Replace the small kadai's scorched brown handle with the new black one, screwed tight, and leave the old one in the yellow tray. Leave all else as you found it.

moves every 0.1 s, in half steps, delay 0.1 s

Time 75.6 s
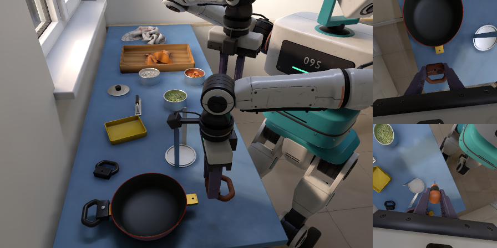C539 R531602411500600500589500454028e494552474 L517630350502600500491500600051e590555343

L501408451500516498500
L501432463500512500500
L500458480500508500500
L500478490
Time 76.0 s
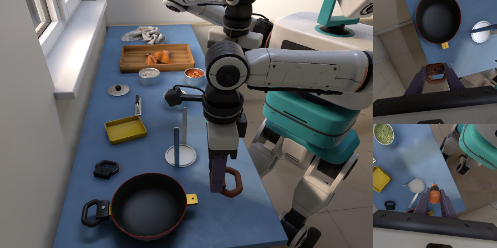C539 R531602411500600500589500454028e494552474 L517612340503600501502499600051e590551344

hold
hold
hold
B499500498
B499500492
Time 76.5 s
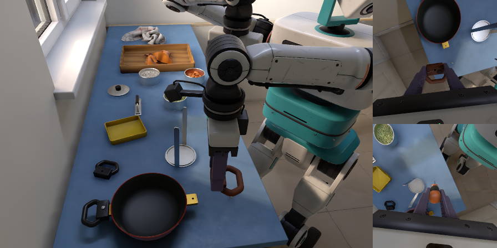C539 R531602411500600500589500454028e494552474 L517611340503600500503499600051e590550345

B500500484
B501500474
L498500500 B500500466
R500500502 L498500502 B500500458
